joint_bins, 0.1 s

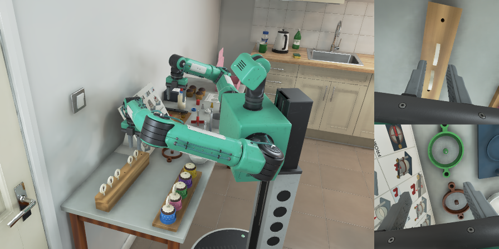R joints 93 98 -64 130 -72 112 -31, 328 -468 243, 1 0 -100, -92 40 -1, 77. L joints 108 -2 -104 81 111 -79 -38, 547 -134 147, 0 1 -100, -90 44 1, 30. Torso joints 591. Camera 483 1141 930, -12 -88 -47, -99 12 4

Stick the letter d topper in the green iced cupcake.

128 128 128 128 128 128 128 178 126 128 127 128 127 129 128 70 128
